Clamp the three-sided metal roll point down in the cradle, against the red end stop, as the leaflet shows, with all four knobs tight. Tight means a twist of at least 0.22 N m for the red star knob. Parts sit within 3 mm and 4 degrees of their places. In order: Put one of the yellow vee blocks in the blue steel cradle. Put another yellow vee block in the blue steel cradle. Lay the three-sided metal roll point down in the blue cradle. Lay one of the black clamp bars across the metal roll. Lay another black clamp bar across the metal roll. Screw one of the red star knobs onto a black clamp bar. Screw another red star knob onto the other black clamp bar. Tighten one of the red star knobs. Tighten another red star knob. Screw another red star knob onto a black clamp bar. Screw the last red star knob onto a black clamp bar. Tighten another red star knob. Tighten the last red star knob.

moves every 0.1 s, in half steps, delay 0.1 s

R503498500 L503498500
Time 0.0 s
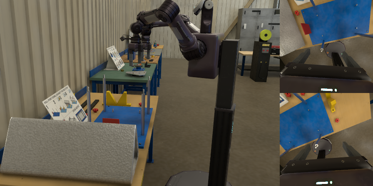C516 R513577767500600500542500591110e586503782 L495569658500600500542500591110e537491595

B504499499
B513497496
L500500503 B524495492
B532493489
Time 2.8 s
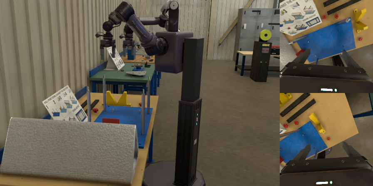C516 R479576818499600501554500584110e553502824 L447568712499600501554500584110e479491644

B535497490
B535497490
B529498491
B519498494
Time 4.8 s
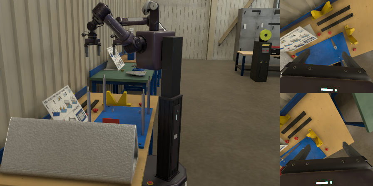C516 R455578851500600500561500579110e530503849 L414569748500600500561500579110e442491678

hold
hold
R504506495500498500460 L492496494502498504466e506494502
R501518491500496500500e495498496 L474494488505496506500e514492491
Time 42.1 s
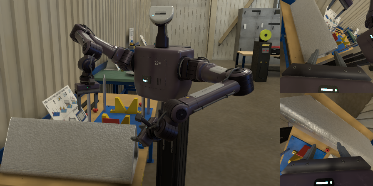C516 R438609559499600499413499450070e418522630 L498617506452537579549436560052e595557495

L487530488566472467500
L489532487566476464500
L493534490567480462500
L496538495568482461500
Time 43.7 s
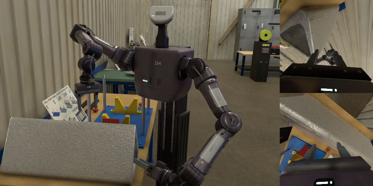C516 R438609559500600499413499450070e418522630 L499650509418481553460454421052e597609516

L507514528509486487500
L508512530507484488500
L508510533504482488500
L507508535498480489500
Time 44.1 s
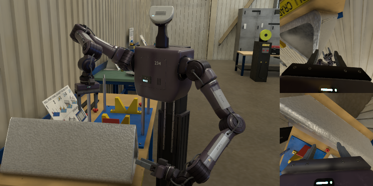C516 R438609559500600499413499450070e418522630 L501653515411486543465463414052e606615530

L504506538493478490500
L502502541489474492500
L501498543484472491500
L496496539483474493500
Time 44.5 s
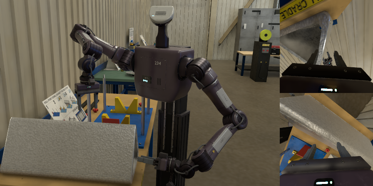C516 R438609559500600499413499450070e418522629 L502654524404495526478460411052e616617549

L491494533482478494500
L488494523487486498500
L488496513493492500500
L492498507
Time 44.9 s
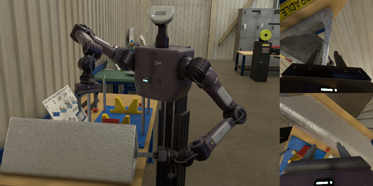C516 R438609560500600499413499450070e418522629 L500653530401501513488451414052e621616564

hold
hold
hold
hold
L493500502498500499500
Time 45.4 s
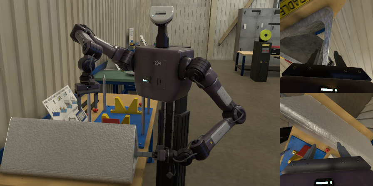C516 R438609560500600499413499450070e418522629 L499653530401501512489450414052e621616565

L485500504
L472498507
L462498507
L457500508
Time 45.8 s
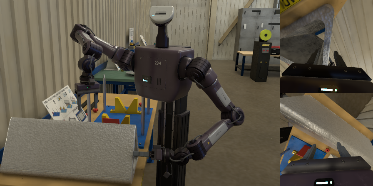C516 R438609559500600499413499450070e418522629 L494653531401502512489450414052e619618565

L455500507
L466498505
L480498503e489506492
L492500504
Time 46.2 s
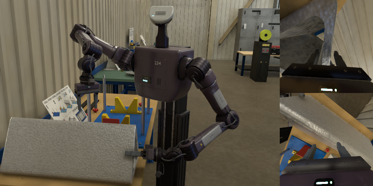C516 R438609560500600499413499450070e418522629 L486653532401502512489450414052e613622564

L499500502
hold
L502498501500500500460
L502498501500500500460
L502500501500500500460
hold
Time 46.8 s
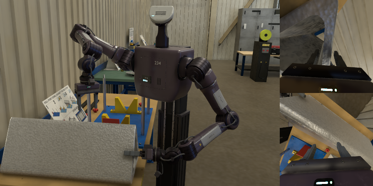C516 R438609560500600499413499450070e418522629 L485653532401502512489450414052e613622563

hold
L502498501500500500460
hold
hold
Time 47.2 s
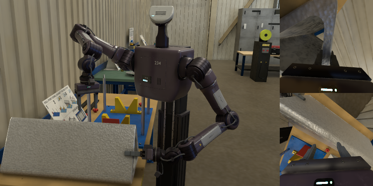C516 R438609560500600499413499450070e418522629 L485653532401502512489450414022e613622563

hold
L508498503
L516498502
L531498498
L545498496
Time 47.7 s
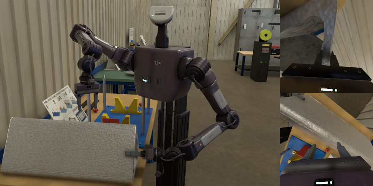C516 R438609560500600499413499450070e418522629 L486653532401502511490450414022e614621564

L556498494
L562498493
L562498493
L562498493
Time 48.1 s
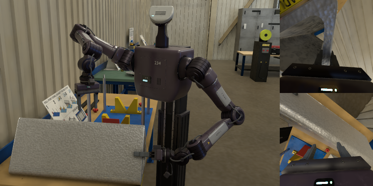C516 R438609560500600499413499450070e418522629 L497653530401502511489450414022e621616565

L564498494
L564498494
L564498494
L562498493
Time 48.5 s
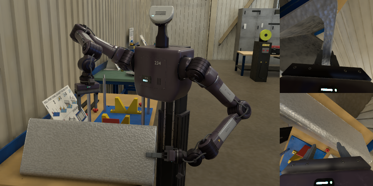C516 R438609559500600499413499450070e418522629 L511653529401502512489450414022e628609566

L562498493
L564498494
L565500493
L562498493
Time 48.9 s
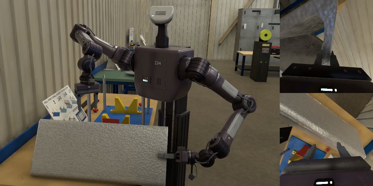C516 R438609559500600499413499450070e418522629 L527653527401502511489450414022e635600567

L555498496
L545500496e508486503
L534500498e501498506
L523500499e501500506
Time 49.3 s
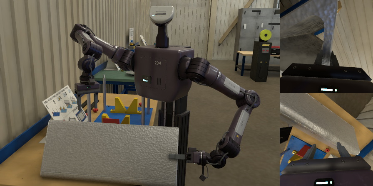C516 R438609559500600499413499450070e418522629 L536653525401501511490450414022e637597567

L512500501
hold
hold
hold
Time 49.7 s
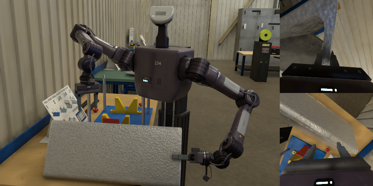C516 R438609559500600499413499450070e418522629 L539653525401501511490450414022e637597568

hold
R491500499498498496482 L503500502
R480500493497498490500
R462496487494498481500
R447492484489496475500
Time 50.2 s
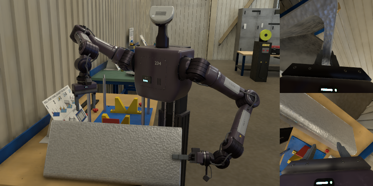C516 R435609558505600498414503449067e418523630 L539653525401501511490450414022e637597568

R434490482484494468500
R427488479480492466500
R424490482478492466500e489522515
R423492486472490470500
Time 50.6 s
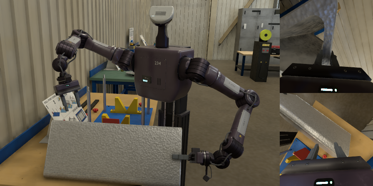C516 R420607553530595487419517443052e414529636 L539653525401501511490450414022e637597568

R421498492469488475500e487534501
R421506497468486479500e487538491
R424514499466482485500e488536479
R429520502464480488500e490534473
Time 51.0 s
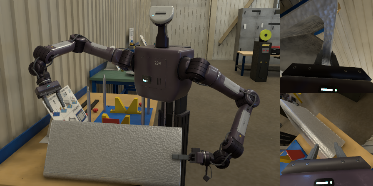C516 R402607551549582470429517431052e412536637 L539653525401501511490450414022e637597568

R432530508461478492500e490536466
R436538510460476498500e493538458
R442548508459472502500
R454558509458468507500
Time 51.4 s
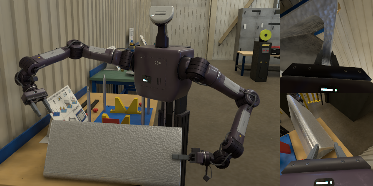C516 R387615553559568458444498417052e410543629 L539653525401501511490450414022e637597568

R470566508459464509500
R484570505460462510500
R504570498464462508500
R521564491466464505500
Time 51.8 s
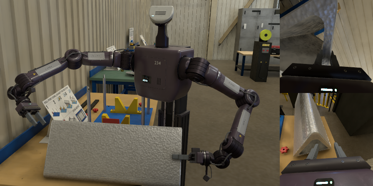C516 R380630554568559457470469410052e410556619 L539653525401501511490450414022e637597568

R531552488472470502500
R534538488478478499500
R530524490487488498500
R520512493494494498500
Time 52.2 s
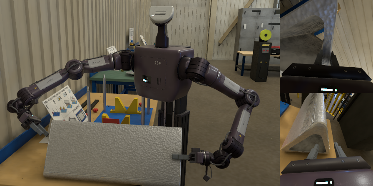C516 R387641551577551461489451413052e412569613 L539653525401501511490450414022e637597568

R511504498497498500500
hold
hold
hold
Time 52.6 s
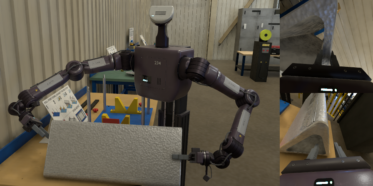C516 R388642550577550461490450414052e413571612 L539653525401501511490450414022e637597568

hold
R508500499
R516504495
R527512490
R534518488
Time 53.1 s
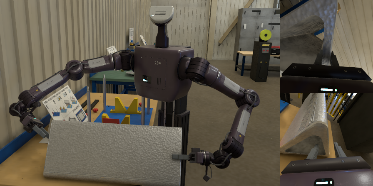C516 R390643549577550461490450414052e412570613 L539653525401501511490450414022e637597568

R538520486
R537520483
R529516487
R520510493
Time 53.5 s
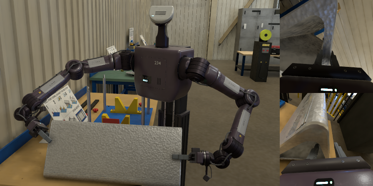C516 R398648545577550461490450414052e412570614 L539653525401501511490450414022e637597568

R511504498
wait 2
R502498501500500500460
R502498501500500500460
R502498501500500500460
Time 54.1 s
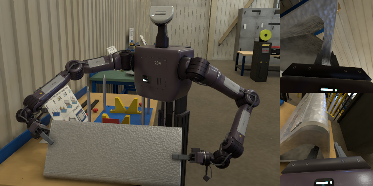C516 R400649544577550461490450414052e412570614 L539653525401501511490450414022e637597568

hold
R502498501500500500461
hold
R502496501
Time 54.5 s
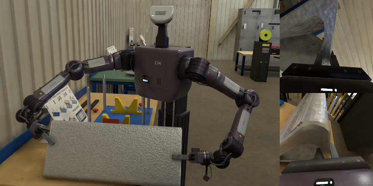C516 R400649544577550461490450414022e412570614 L539653525401501511490450414022e637597568

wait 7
R498490503497500500500 L496494499496502499500
R491482506493502502500 L488486499493504500500
R481472509488502503500 L479474495487504501500
R475464511483502503500 L472464494483506500500
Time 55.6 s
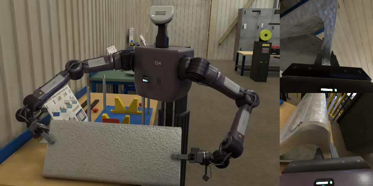C516 R398647545577549459489447416022e411569617 L538652524401501511490447416022e637597568

R470454518480504503500 L464454491480506500500
R466442522479506505500 L461442489476508502500
R468436526476508505500 L461436486473510503500
R472436532476508505500 L462434484472510504500
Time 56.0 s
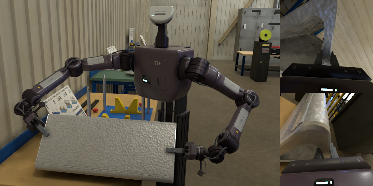C516 R392638548574544449488434426022e409567625 L530643522401501514488434425022e636597567

R480434535476508505500 L467430484472512504500
R486432537475508507500 L475428484472512504500
R496430539475510507500 L479428485471514506500
R504430542475510507500 L485426484471514506500
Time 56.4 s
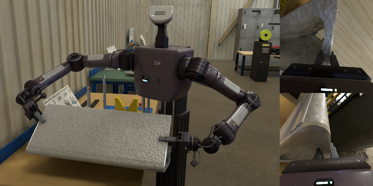C516 R386624555568535435486419442022e408563643 L522628518402501521487420442022e636598562

R513428547475510507500 L492424484472514507500
R522428548477510508500 L497426483474516506500e501482448
R529430548480510507500 L503426482475516507500e502478447
R536432549480510507500 L507426483475516507500e501478448
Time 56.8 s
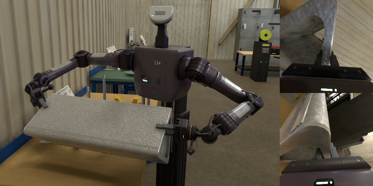C516 R388609564558524422486409462022e415561666 L519612514405500531487409461022e636596553

R542432548480510507500 L513428482477516508500e498478452
R547434547481510509500 L515432483478516506500e499472454
R551436545484508508500 L517434483480514507500
R554438545486508509500 L521436485481514506500
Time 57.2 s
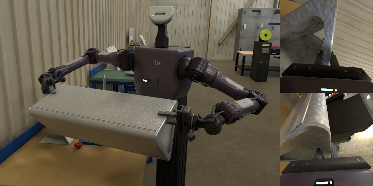C516 R396595574547514413489403479022e428560687 L521597510409500541490403478022e636592544

R560440544486508509500 L522438484482514507500
R560442544487508508500 L523440485482514507500
R560446539489508509500 L523442485482512507500
R557450537490508507500 L521448488485512507500
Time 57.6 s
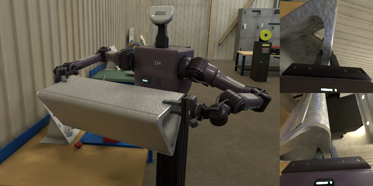C516 R409580585536505407495400492022e451559703 L526581506414500552495400492022e635585535

R549458531492506507500 L520456490486510505500
R539466524494504505500 L516466492489506505500
R530478517496502505500 L511476495490504503500
R519484511 L507484498494502501500
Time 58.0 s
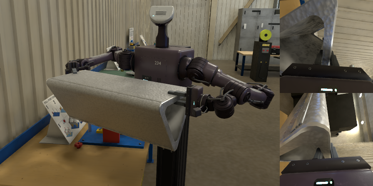C516 R419572590530501404499400499022e465559708 L530573503418499558499400498022e634581530

R510490507
R506496505500496503500 L502494501496500499500
hold
hold
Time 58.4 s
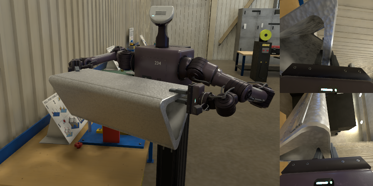C516 R421571591529500404499400499022e467559709 L531572503419500559500400499022e634580530

hold
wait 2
R502500504
R504500505 L500498503
hold
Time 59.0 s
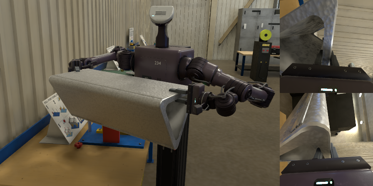C516 R421571591529500404499400500022e467559709 L531572503419500559500400499022e634580530

hold
hold
B498501496
B491503486
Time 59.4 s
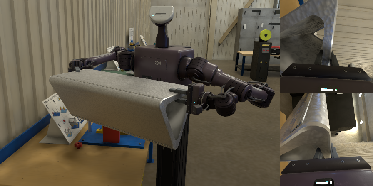C516 R421572592529500404499400500022e467559709 L531572503419500559500400499022e634580530

B482507471
B473512456
R510494510500496503500 B465515445
B460518437
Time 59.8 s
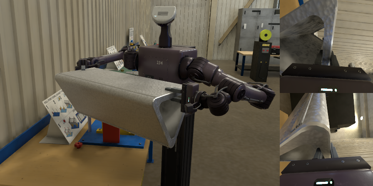C516 R427572609519500402499400500022e483559718 L527572509426500567500400499022e634580526

R506496502 B458519432
L501500496496498499500 B457520430
L499500494 B458519432
B462517437
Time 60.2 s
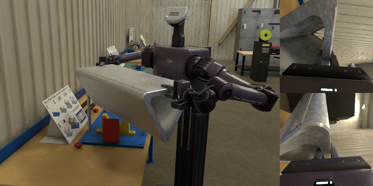C516 R447572641498500400500400500022e522559736 L525572523441500581500400500022e632580517

B468515446
B475511458
B482507472
R498498499502494501500 B492503487
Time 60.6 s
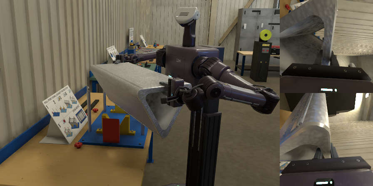C516 R467571662482500402500400500022e561559745 L524572533455500589500400500022e628580509

B500497492
B503489484
B504481470
B505473457
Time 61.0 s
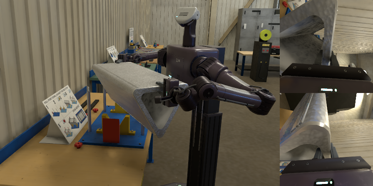C516 R466571670478501402500400500022e564559750 L516572538460499591500400499022e619580510

B506466447
B506460438
B506457432
B507455428
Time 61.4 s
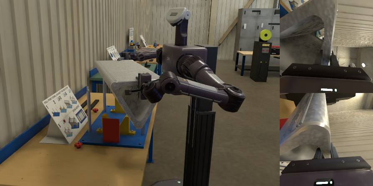C516 R466572701463500407500400500022e574559761 L495572563474500597500400500022e597580517

B507454428
B507455429
B506458433
B506462439
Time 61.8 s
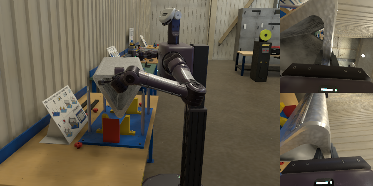C516 R474572742444500417500400500022e593559777 L472572601496500600500400500022e562580534

B505468449
B504475460
L501500491497498500500 B503483473
B502492486
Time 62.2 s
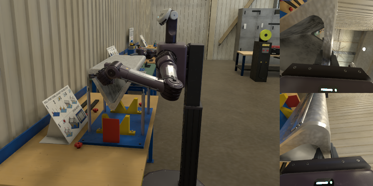C516 R485572769432500426500400500022e609559785 L463572629511500599500400500022e539580550

hold
hold
hold
hold
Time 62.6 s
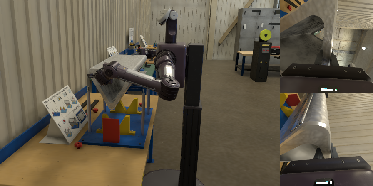C516 R486571769431501427499400500022e611559787 L462572630512499599499400499022e536580553

hold
R502506504 L505504504497500500500
R502514501 L504514501
R502526501 L504528501
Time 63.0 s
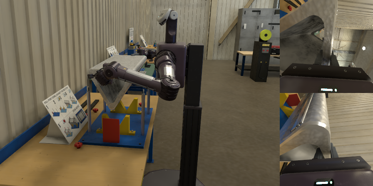C516 R486573770432500427499400500022e611559787 L462573631512500599499400500022e536580553

R503540502 L503540502499500502500
R502554504 L505552504
R501562506502496501500 L505560504
R501568506 L505566504497500500500
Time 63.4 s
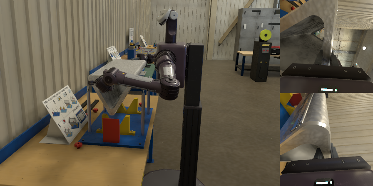C516 R485583771432500427500400500022e608558790 L462584632511500599500400500022e537579553

R502568504 L503566502497500500500
R504564501e477508521 L504566501
R503562500e477512518 L504562498e490488500
R504554498e476508520 L504556498e482480497
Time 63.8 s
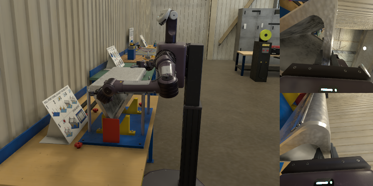C516 R485599772432500426500400500022e603558794 L462599632511499599500400499022e535577552

R504548501e477506518 L503548500497500500500e480478497
R503536500e479504515 L503534500e482480497
R503528500e486504512 L503526500
R504514498e492502507 L503516500
